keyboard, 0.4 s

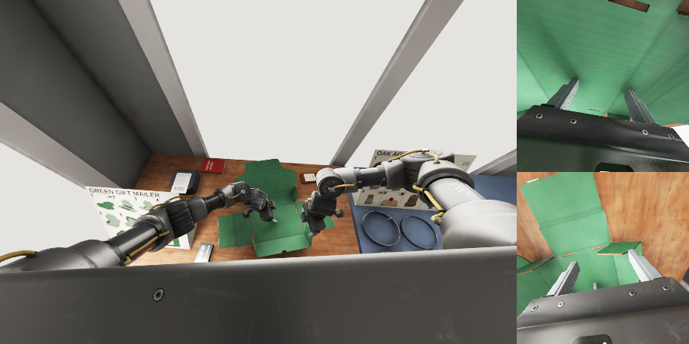R 212 750 224, 1 100 -1, 16 -2 -99, 89. L 71 831 301, 42 91 7, -17 0 99, 84. Base. Camera 849, 0 84 54, 100 0 0

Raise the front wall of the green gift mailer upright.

R> a16 r1 w22 j1 x9
